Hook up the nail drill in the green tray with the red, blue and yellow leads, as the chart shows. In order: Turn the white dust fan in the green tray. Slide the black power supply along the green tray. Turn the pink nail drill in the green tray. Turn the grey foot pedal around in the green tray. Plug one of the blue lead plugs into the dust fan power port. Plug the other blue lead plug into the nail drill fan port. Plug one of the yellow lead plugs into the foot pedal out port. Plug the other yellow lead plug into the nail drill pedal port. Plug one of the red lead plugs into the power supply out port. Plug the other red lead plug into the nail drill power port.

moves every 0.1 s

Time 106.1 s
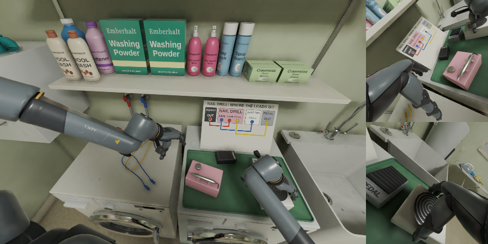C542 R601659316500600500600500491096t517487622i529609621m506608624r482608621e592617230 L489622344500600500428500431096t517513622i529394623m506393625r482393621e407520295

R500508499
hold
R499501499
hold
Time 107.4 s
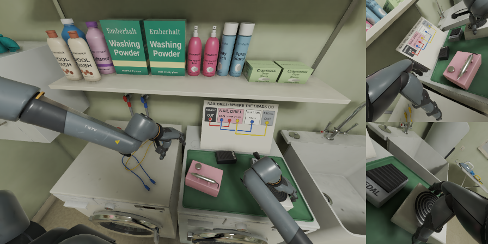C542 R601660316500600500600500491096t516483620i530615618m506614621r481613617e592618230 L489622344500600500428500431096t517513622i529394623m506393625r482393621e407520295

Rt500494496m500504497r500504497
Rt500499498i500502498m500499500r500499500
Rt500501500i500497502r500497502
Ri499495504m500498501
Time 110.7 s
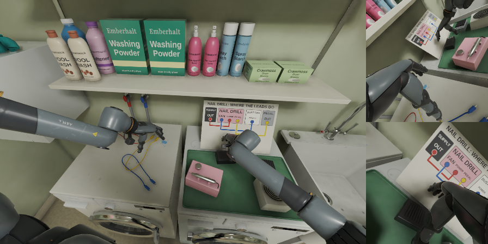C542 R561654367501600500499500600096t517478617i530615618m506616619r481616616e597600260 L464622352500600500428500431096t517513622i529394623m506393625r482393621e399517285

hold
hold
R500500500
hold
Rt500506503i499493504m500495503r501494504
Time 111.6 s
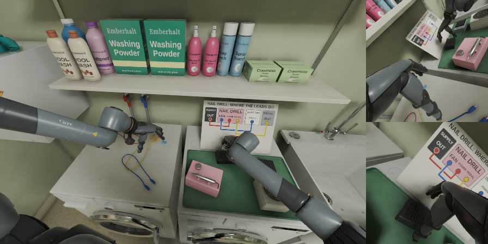C542 R560656367501600500499500600096t517488622i528601625m506602624r483601621e596601260 L464622352500600500428500431096t517513622i529394623m506393625r482393621e399517285

Ri500497500m500496500r500498500
Rr500499500
Rt500502501
Rt500504501i500501500
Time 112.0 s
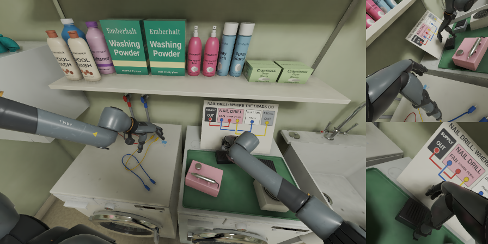C542 R560656367501600500499500600092t517490623i528599625m506600624r483600621e596601260 L464622352500600500428500431096t517513622i529394623m506393625r482393621e400517285

Ri500501500
hold
Ri500499500
R500496499500499501500
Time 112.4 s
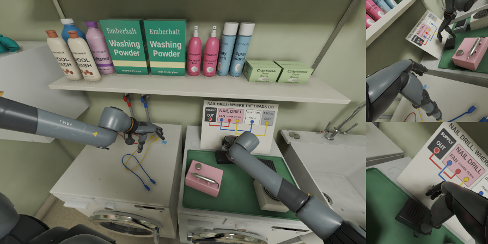C542 R560656367501600500499500600088t517494624i528599625m506600624r483600621e596601260 L464622352500600500428500431096t517513622i529394623m506393625r482393621e400517285

R499488497
R499485495500498500500
R499488495500498500500
R500495497500499501500
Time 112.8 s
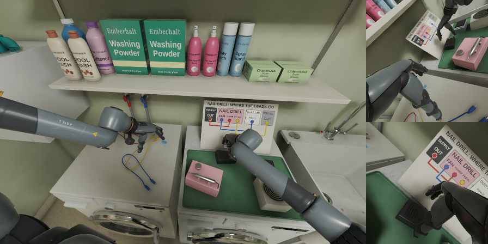C542 R560650365500600500496500600088t517494624i528599625m506600624r483600621e598600259 L464622352500600500428500431096t517513622i529394623m506393625r482393621e400517285

R499502499
R499507500
R500509500
R500507500
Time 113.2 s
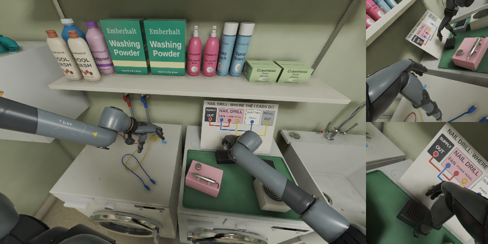C542 R560653365499600500496500600088t517494624i528599625m506600624r483600621e598601258 L464622352500600500428500431096t517513622i529394623m506393625r482393621e400517285

hold
R500501500
hold
hold
R500505500
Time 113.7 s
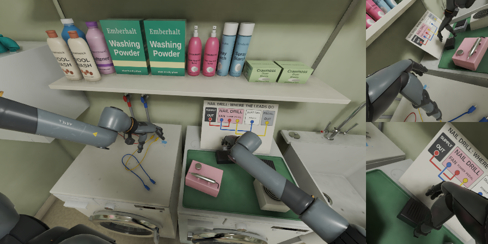C542 R560654365499600500496500600088t517494624i528599625m506600624r483600621e597601258 L464622352500600500428500431096t517513622i529394623m506393625r482393621e399517285

R500510499
R500513499
R500512500
R500512500
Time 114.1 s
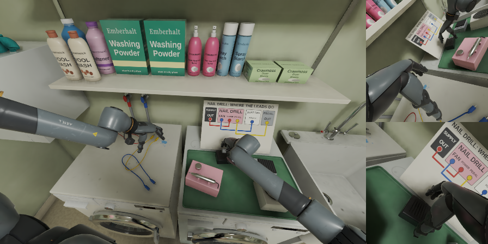C542 R560659365499600500496500600088t517494624i528599625m506600624r483600621e596602258 L464622352500600500428500431096t517513622i529394623m506393625r482393621e399517285

R500513500
R500513500
R500512500
R500512499
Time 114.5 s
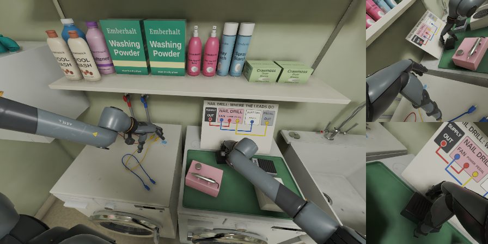C542 R560664365499600500496500600088t517494624i528599625m506600624r483600621e594604258 L464622352500600500428500431096t517513622i529394623m506393625r482393621e399517285

R500512499
R500508500
hold
hold
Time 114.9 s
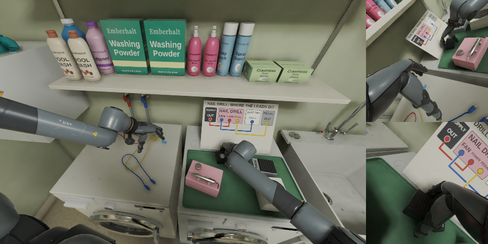C542 R560668365499600500496500600088t517494624i528599625m506600624r483600621e593605258 L464622352500600500428500431096t517513622i529394623m506393625r482393621e399517285

hold
Rt500504500i500496500m500495500r500495500
hold
Rt500504500i500496500m500495500r500495500
Rt500503500i500496500m500495500r500495500
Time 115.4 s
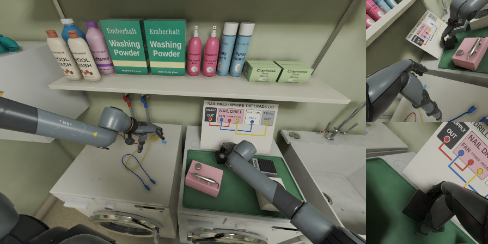C542 R560667365499600500496500600079t517499624i528594625m506594624r483594621e593605258 L464622352500600500428500431096t517513622i529394623m506393625r482393621e399517285

Rt500503500i500496500m500495500r500495500
Rt500503500i500496500m500495500r500495500
Rt500503500i500496500m500495500r500495500
Rt500503500i500496500m500495500r500495500
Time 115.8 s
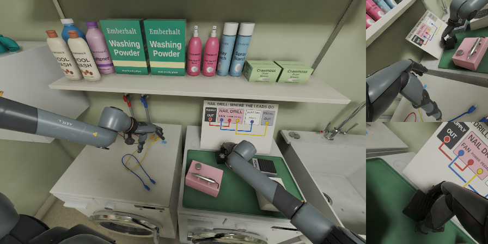C542 R560667365499600500496500600069t517502624i527589625m506588624r484588621e593605258 L464622352500600500428500431096t517513622i529394623m506393625r482393621e400517285

Ri500496500m500495500r500495500
Rt500502500i500496500m500499500r500500499
Rt500503500i500496500m500501500r500501500
Ri500496500m500501500
Rt499503500i500501500
Rt499503500
hold
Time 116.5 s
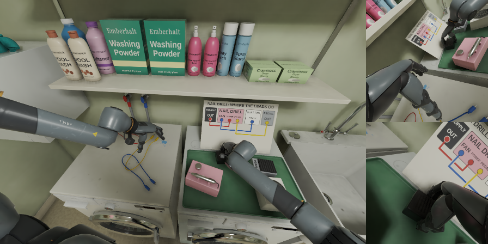C542 R560667365499600500496500600063t516508624i527587625m506588625r484588621e593605258 L464622352500600500428500431096t517513622i529394623m506393625r482393621e399517285

Rt500503500
hold
Rt500498500
Rt501512499i499492500m500495500r500498500
Rt502527496i499484499m500491499r500496500
Rt503538492i498479498m500488498r500495500
Rt503536492r500494500
Rt503538491i498477497m500486498
Rt503537491
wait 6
R499495500
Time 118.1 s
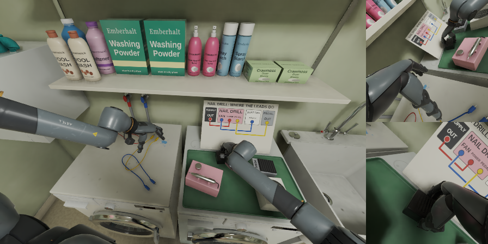C542 R560668365499600500496500600058t516511624i527585625m506586625r484586621e593605258 L464622352500600500428500431096t517513622i529394623m506393625r482393621e399517285

R497488500
R485486501500502500500e499498505
R467491502500504500500e487502509
R451496502500505500500 L499499499
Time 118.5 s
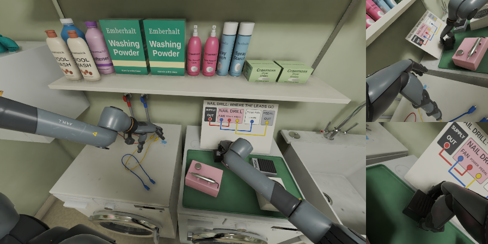C542 R553664366499600500499500600058t516511624i527585625m506586625r484586621e591605259 L464622352500600500428500431096t517513622i529394623m506393625r482393621e399517285

R443498502500506499500
R446499502500506499500
R458501502501505500500
R474504501501503500500
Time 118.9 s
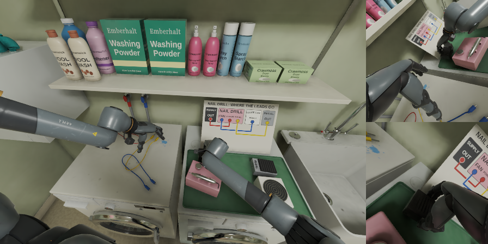C542 R532664366499600500508500600058t516511624i527585625m506586625r484586621e578608264 L464622352500600500428500431096t517513622i529394623m506393625r482393621e400517285

R489508499
R498507499
hold
R500500500
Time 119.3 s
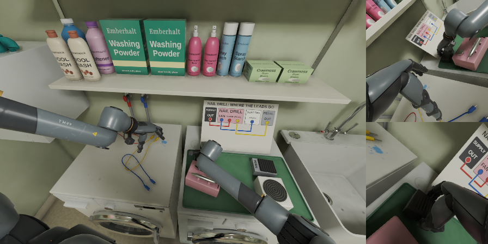C542 R529667366500600500509500600058t516511624i527585625m506586625r484586621e574609265 L464622352500600500428500431096t517513622i529394623m506393625r482393621e399517285

R500499500
hold
R500500500t502520497i499488499m500493499r500497500
Rt501500500i500500501m500499500r500500501
Rt500499500i500501500m500501500r500501500
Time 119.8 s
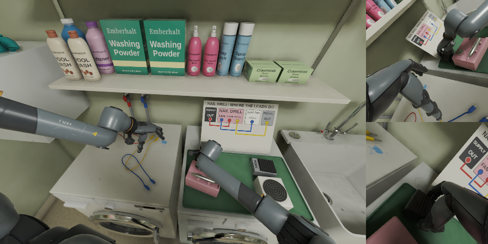C542 R529667367500600500509500600060t517509624i527586625m506586625r484587622e574609265 L464622352500600500428500431096t517513622i529394623m506393625r482393621e399517285

Rt500499500i500502500m500502500r500502500
Rt500499500i500502500m500502500r500503499
Rt500499500i500503500m500503500r500503500
Rt500490500i501508500m500508500r499508500
Rt500487500i501513500m500513500r499511500
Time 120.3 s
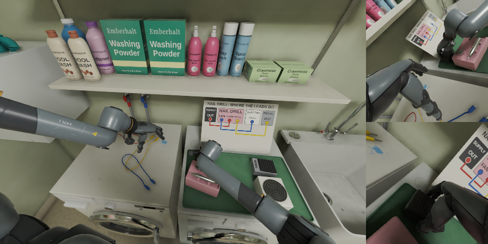C542 R529667367500600500509500600073t516502624i528593625m506593625r483593621e574609265 L464622352500600500428500431096t517513622i529394623m506393625r482393621e400517285

Rt500484499i501512500m500516500r499513500
Rt501486497i502516495m500517497r498516496
Rt501485494i502518491m500516494r498517493
Rt500484493i502518490m500516491r498516491
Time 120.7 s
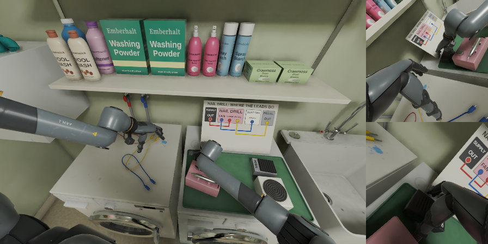C542 R529667367500600500509500600096t517483620i530611621m506613621r481613617e574609265 L464622352500600500428500431096t517513622i529394623m506393625r482393621e400517285

Rt500485493i502516490m500514490r498515490
Ri501510493m500508494r499509494
Rt500491495i501507495m500502499r500503498
Rt500490494i501505495m500499501r500499502
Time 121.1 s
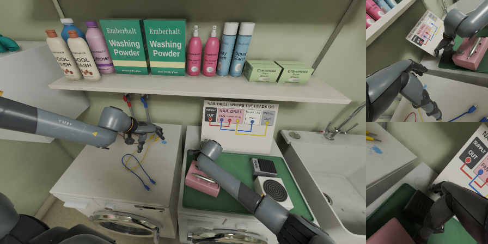C542 R529667367500600500509500600096t517477617i531620617m506623614r480624610e574609265 L464622351500600500428500431096t517513622i529394623m506393625r482393621e400517285

Rt500490494r500498502
Rt500489493i500502497
Rt500488492i500499499
Rt499487492i500498501
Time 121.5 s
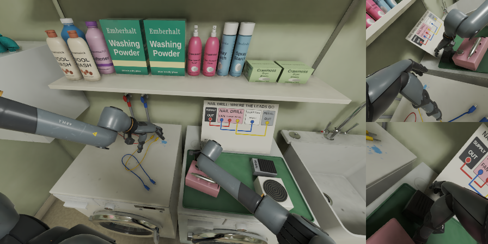C542 R529668367500600501509499600096t517476617i531622613m506623615r480622611e574609265 L464622351500600500428500431096t517513622i529394623m506393625r482393621e400517284

Rt499486491
Rt499486491
R499494496t499486490
R499485497t500487490
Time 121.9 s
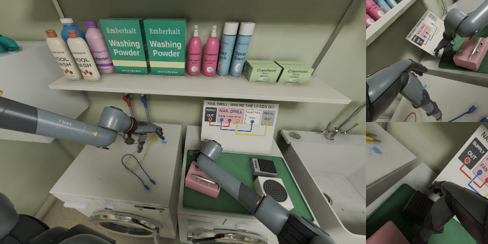C542 R529666367500600501509499600096t516471614i531622614m506623615r480622611e574609265 L464622351500600500428500431096t517513622i529394623m506393625r482393621e400517284

R499477497499497500500t500487491e510494503
R498471496499492500500e516491503
R498470494499484500500t501490493
R499473493499477501500t501489492
